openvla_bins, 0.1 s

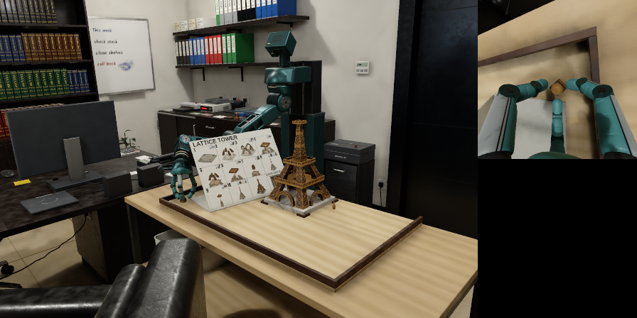R -240 158 1571, 6 100 -3, 3 2 100, 36, tips 0 -27 152, 23 13 153, -23 13 153. Base. Camera 594, -4 -96 -26

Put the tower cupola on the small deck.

127 120 126 128 128 128 62 128 128 128 128 128 128 128 128 128 128 128 128
